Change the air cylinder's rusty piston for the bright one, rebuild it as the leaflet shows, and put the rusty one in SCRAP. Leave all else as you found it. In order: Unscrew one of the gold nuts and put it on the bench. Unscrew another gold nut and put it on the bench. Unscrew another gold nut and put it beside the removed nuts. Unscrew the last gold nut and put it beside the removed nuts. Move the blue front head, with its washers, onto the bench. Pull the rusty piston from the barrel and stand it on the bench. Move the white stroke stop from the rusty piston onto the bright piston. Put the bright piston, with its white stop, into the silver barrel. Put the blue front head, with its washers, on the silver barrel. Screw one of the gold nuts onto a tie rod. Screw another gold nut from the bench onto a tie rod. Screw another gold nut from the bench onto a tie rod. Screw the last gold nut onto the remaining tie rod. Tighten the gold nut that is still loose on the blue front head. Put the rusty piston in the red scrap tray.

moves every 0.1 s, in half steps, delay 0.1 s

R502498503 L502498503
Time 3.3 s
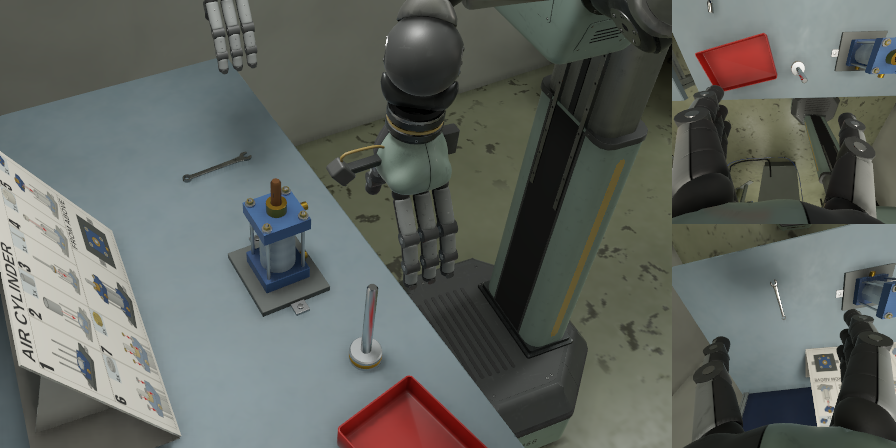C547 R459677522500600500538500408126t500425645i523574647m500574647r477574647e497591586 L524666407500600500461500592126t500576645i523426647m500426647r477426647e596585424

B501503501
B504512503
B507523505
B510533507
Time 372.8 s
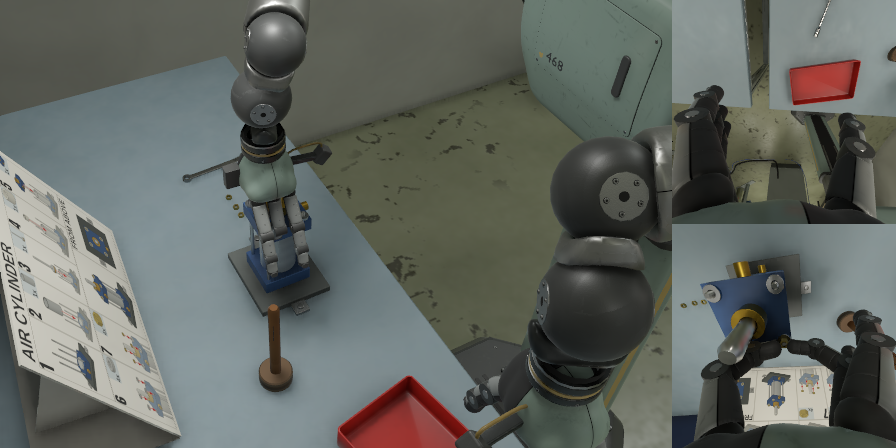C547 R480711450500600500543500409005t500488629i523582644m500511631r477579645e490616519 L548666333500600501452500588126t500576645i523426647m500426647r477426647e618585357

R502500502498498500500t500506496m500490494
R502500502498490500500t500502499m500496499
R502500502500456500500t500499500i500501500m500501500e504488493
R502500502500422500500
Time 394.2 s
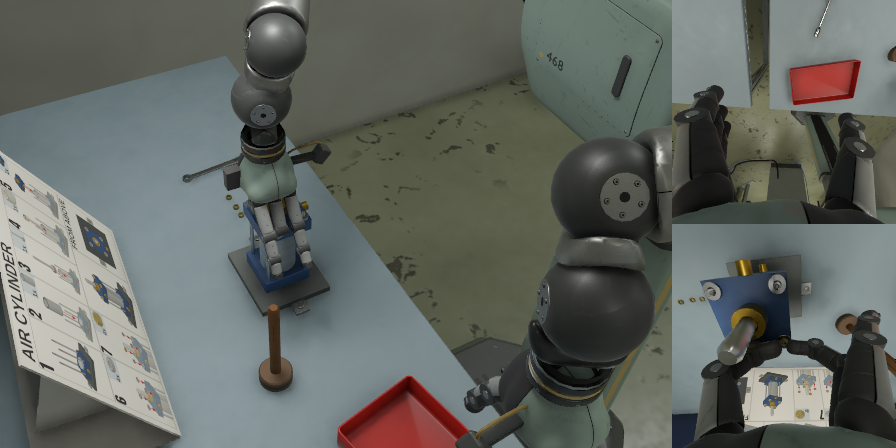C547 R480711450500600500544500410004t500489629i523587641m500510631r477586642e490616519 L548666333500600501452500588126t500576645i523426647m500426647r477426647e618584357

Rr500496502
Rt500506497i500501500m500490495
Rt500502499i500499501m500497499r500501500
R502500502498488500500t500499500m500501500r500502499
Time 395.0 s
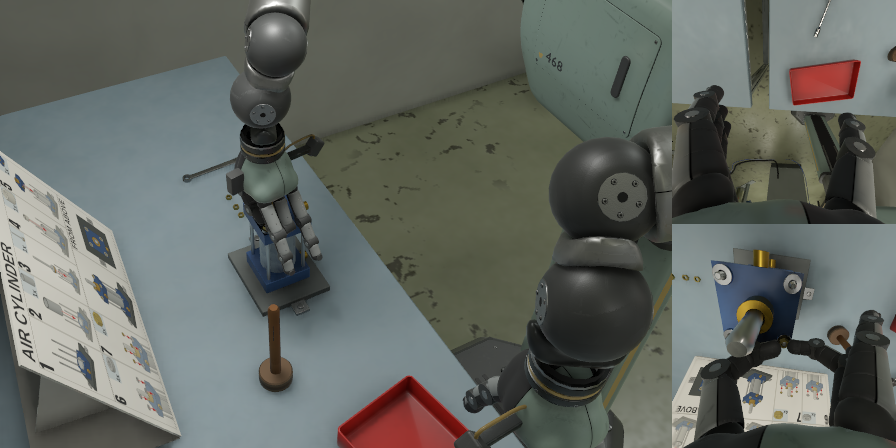C547 R480711450500600499572500431006t500488629i523588641m500512631r477584643e491613519 L548666333500600501452500588126t500576645i523426647m500426647r477426647e618585357

R502498502500392500500t500499500e509476486
R501498504500394500500
R502498502500394502500i500501500r500502499
R502500502500400502500i500506496r500510494e511478486
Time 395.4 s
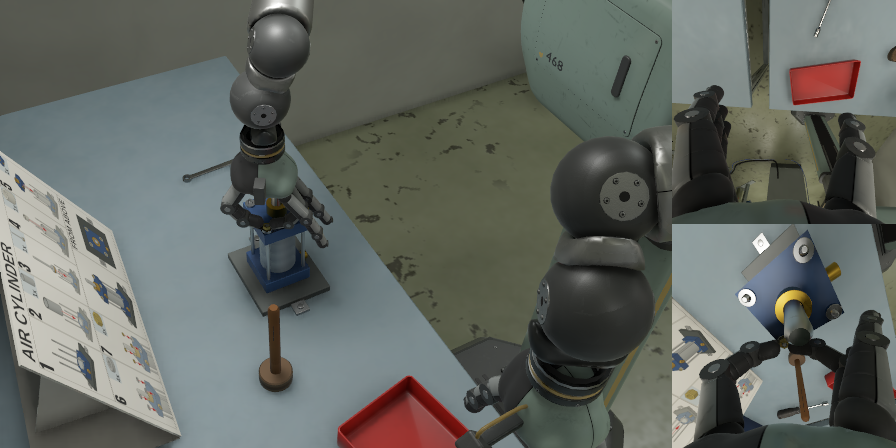C547 R480711450500600500600500506008t500487629i523588641m500512631r477584643e492608517 L548666333500600501452500588126t500576645i523426647m500426647r477426647e618584357

R502498502500438500500
R502498502500478500500
Ri500505496r500504497
R501498504498500500500i500505496r500505496
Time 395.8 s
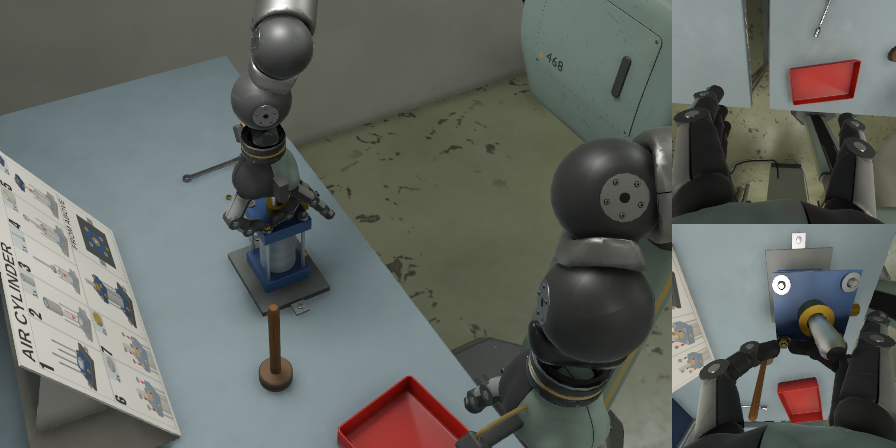C547 R480711450500600500586500552008t500487629i523593637m500512631r477593637e494605515 L548666333500600501452500588126t500576645i523426647m500426647r477426647e618585357

hold
Rr500504497
Rt500502500i500508493m500498500r500506495
Rt500505500m500495500
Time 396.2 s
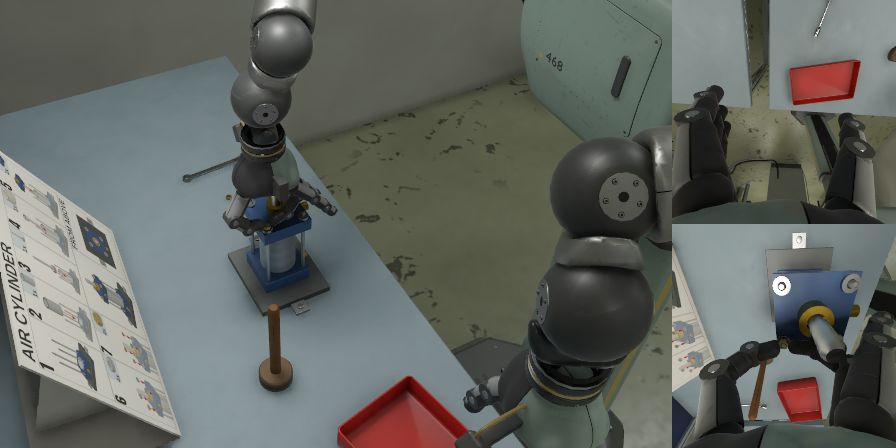C547 R480711450500600499585500552008t500487629i523595635m500512631r477598633e494605516 L548666333500600501452500588126t500576645i523426647m500426647r477426647e618584357

Rm500495500
Rt500501499m500498498
Rt500503497i500501499m500494495r500499501
Ri500499500m500494496r500497503
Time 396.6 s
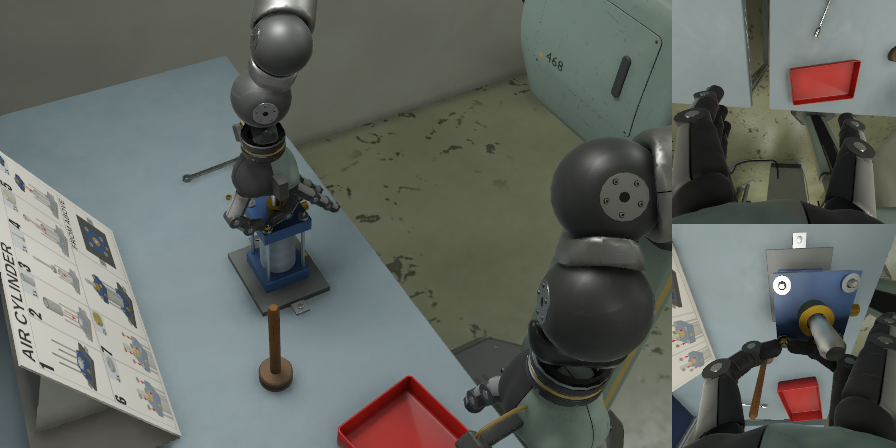C547 R480711450500600499586500552005t500488630i523600632m500511632r477602630e494605516 L548666333500600501452500588126t500576645i523426647m500426647r477426647e618584357

R502500502500508500500i500498501m500493497r500496503
R502500502500546500500t500505497i500499501r500496504
R500500502500588500500i500499500m500492496r500495504
R500500502500606498500t500506497i500499500m500491496r500494505e491522502
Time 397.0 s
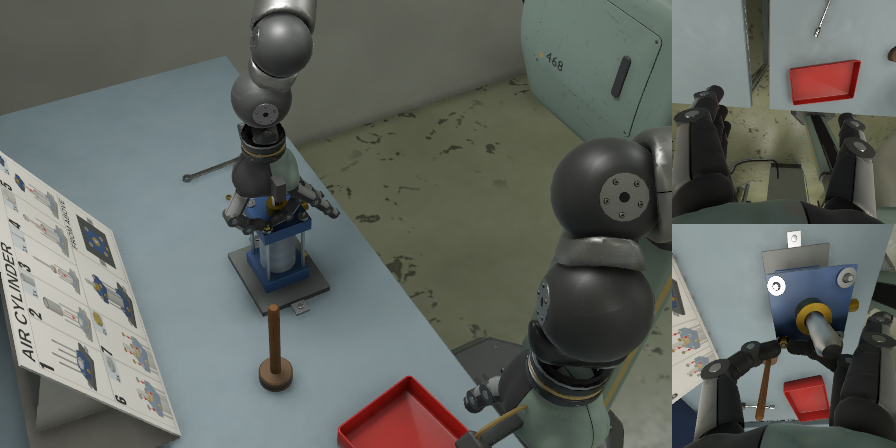C547 R480711450500600499592500538005t500488629i523595636m500511631r477598633e493606517 L548666333500600501452500588126t500576645i523426647m500426647r477426647e618584357

R500500502500608498500t500506496i500499501m500490495r500494504
R500500502500608500500t500507496i500493504m500489494
R502500502500610500500
R500500502500612500500t500508495m500487493r500494503
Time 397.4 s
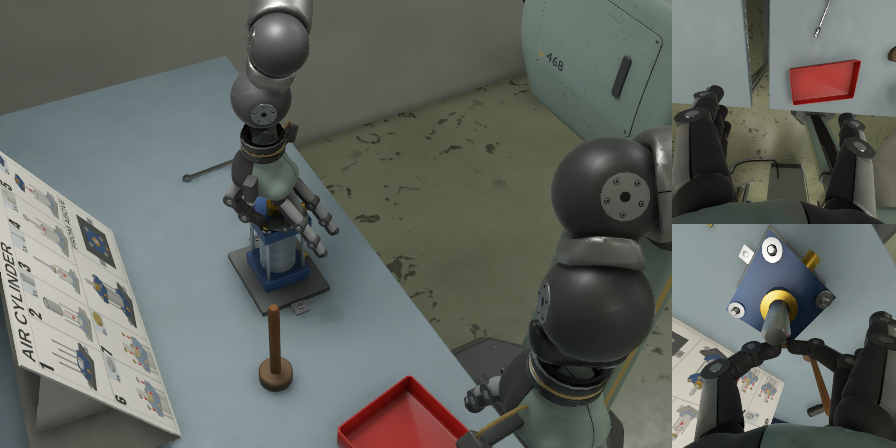C547 R480711450500600499591500459005t500488629i523593637m500511631r477591638e491611518 L548666333500600501452500588126t500576645i523426647m500426647r477426647e618584357

R500500502500602498500i500493504r500493504e495520497
R500500502500562500500
Ri500494503m500486492r500493504
Ri500495503r500493503
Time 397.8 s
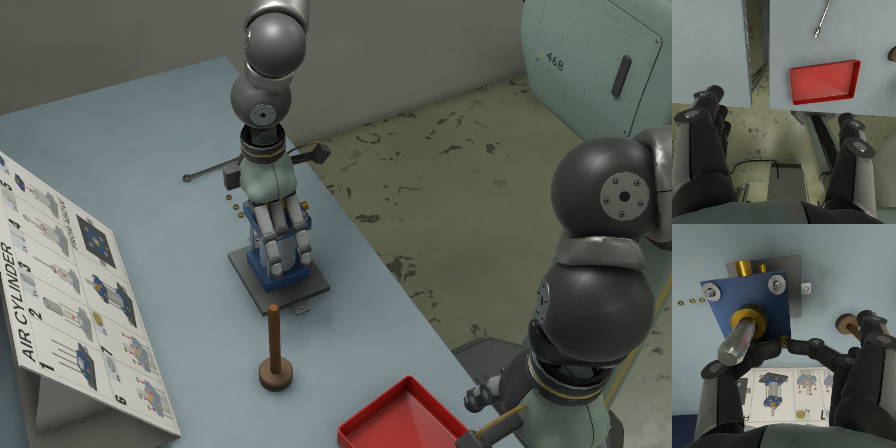C547 R480711450500600500543500410005t500488629i523584642m500511631r477585641e490615519 L548666333500600501452500588126t500576645i523426647m500426647r477426647e618584357

hold
Rt500506496i500498501m500490494r500498501
Rt500502499i500501499m500496499r500502499
R500500502500490500500t500499500m500501500r500504499
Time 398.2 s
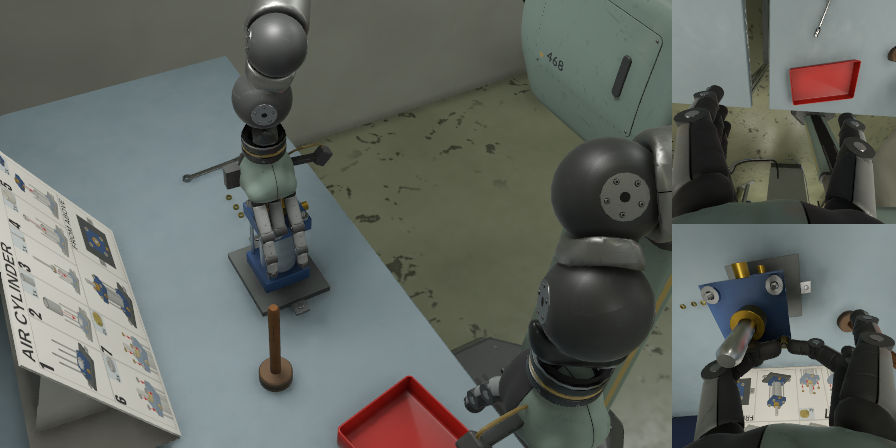C547 R480711450500600500542500409005t500488629i523579645m500511631r477579644e490615519 L548666333500600501452500588126t500576645i523426647m500426647r477426647e618584357

R500500502500456500500r500503499
R502500502500420500500t500498500
R502498502500406500500m500501500e506482489
R502498502500404500500
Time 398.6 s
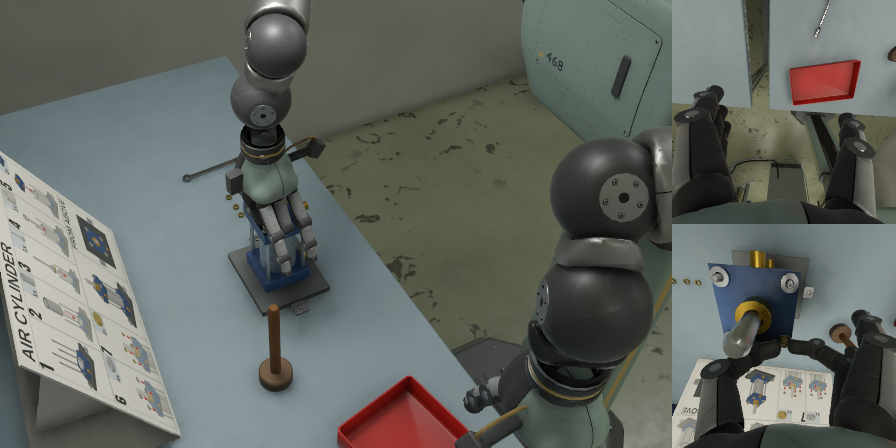C547 R480712450500600500568500427007t500487629i523581644m500512631r477582643e490614519 L548666333500600501452500588126t500576645i523426647m500426647r477426647e618584357

R504498503500404500500
R502498502500404500500i500507497r500506497e510476490
R501498504500404500500i500512493r500512493
R502498502500410500500i500513492r500513492
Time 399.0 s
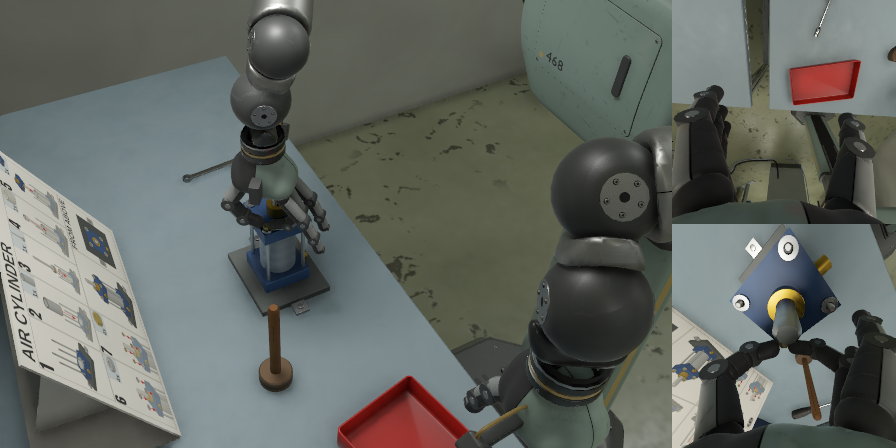C547 R480712450500600500600500492008t500486629i523582643m500512631r477583643e492609517 L548666333500600501452500588126t500576645i523426647m500426647r477426647e618584357

R502500502498446500500i500512492r500510493
R502498502498482500500i500510493r500507494
Ri500507495
Rr500504497
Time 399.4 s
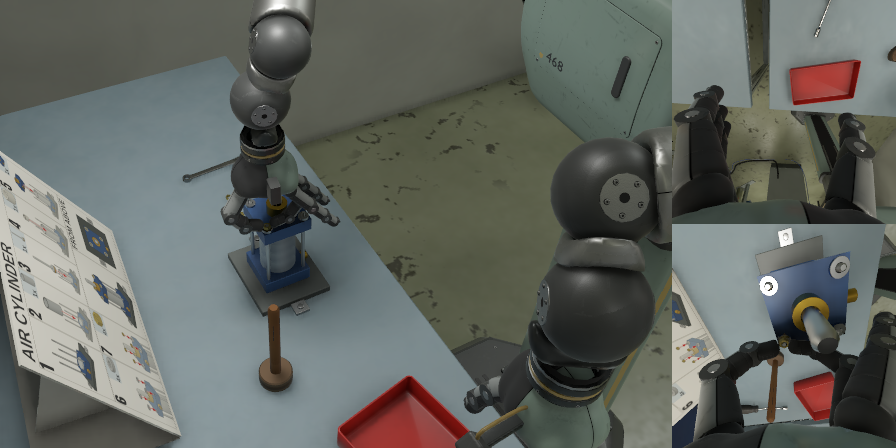C547 R480711449500600500594500534008t500486629i523598633m500512631r477597634e493607516 L548666333500600501452500588126t500576645i523426647m500426647r477426647e618585357

Rt500502500i500502498m500498500r500507494
Rt500505500m500495500
Rm500495500
Rt500505500m500499500r500502498
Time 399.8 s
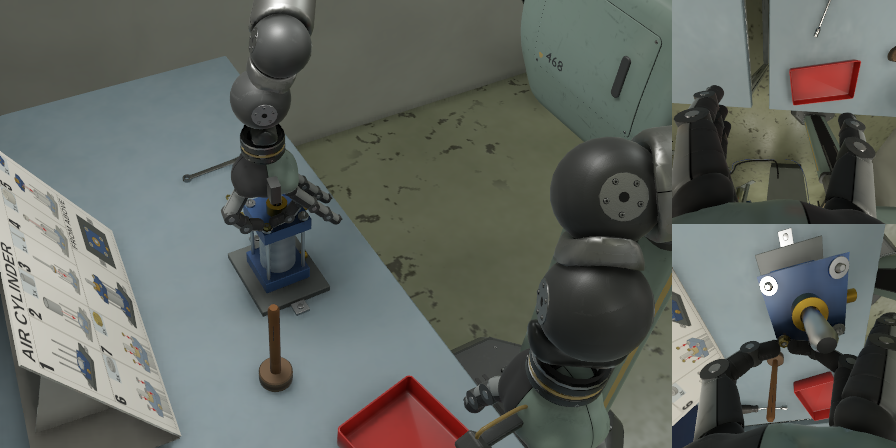C547 R480711450500600500594500534005t500488629i523600632m500511631r477600631e493607516 L548666333500600501452500588126t500576645i523426647m500426647r477426647e618585357

Rt500501498m500496497
Rt500503497i500501499m500493496r500499501
R501502504500506500500t500502497i500499501r500498502
R501500504500540500500t500504497i500498501r500498502
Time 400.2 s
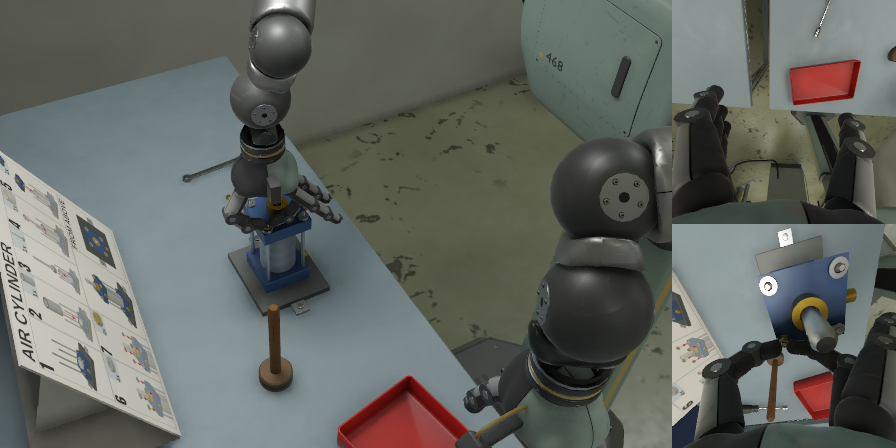C547 R480711450500600500594500533004t500489629i523599632m500510631r477600632e493607516 L548666333500600501452500588126t500576645i523426647m500426647r477426647e618585357

R500500502500578500500i500498502m500492496r500497502e494516499
R500500502500594500500t500505497i500498502m500492496r500496503
R500500502500598500500t500506497i500494504m500491496r500496503
R501500504500596500500i500496503m500490495r500494504
